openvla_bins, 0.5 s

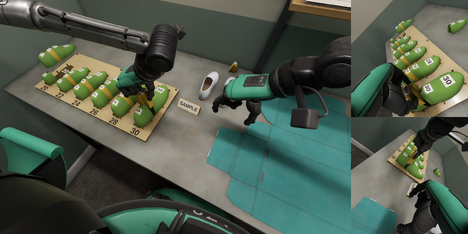R 148 -5 414, 4 53 84, -87 -40 30, 47, tips 15 4 124, 15 89 126, 6 44 74, -10 40 66, -21 39 59. L -101 -69 480, 4 53 85, 89 37 -27, 20, tips 14 -22 124, 15 -70 125, 6 -45 62, -10 -43 56, -22 -41 51. Base. Head 20 51. Camera 464, -4 -53 -85

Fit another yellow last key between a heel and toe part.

128 128 128 128 128 128 126 128 128 128 128 128 128 128 128 128 128 128 128 128 128 128 129 133 137 128 128 128 14 128 128 128 128 128 128 128 128 128 128 128 128 128 128 128 128 128 128 128 128
